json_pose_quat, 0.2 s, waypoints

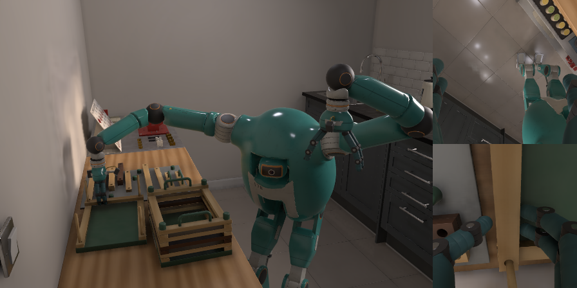R 477 -602 850, 3 6 -100, 69 72 6, 29, tips 0 -23 145, 12 24 148, -12 23 147. L 399 313 1169, 0 0 -100, 0 -100 0, 126, tips 0 75 145, 12 -74 147, -12 -74 147. Base. Camera 1425 591 1552, -80 -52 -31, -54 84 -2
{"right": {"position": [0.477, -0.602, 0.850], "rotation": [0.003, 0.373, 0.927, 0.032], "gripper": 0.029, "thumb": [0.000, -0.023, 0.145], "index": [0.012, 0.024, 0.148], "middle": [-0.012, 0.023, 0.147]}, "left": {"position": [0.399, 0.313, 1.169], "rotation": [0.001, 1.000, 0.000, 0.001], "gripper": 0.126, "thumb": [0.000, 0.075, 0.145], "index": [0.012, -0.074, 0.147], "middle": [-0.012, -0.074, 0.147]}, "base": [0.000, 0.000, 0.000]}

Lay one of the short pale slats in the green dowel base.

{"right": {"gripper": 0.031, "index": [0.012, 0.024, 0.147], "middle": [-0.012, 0.024, 0.146]}}
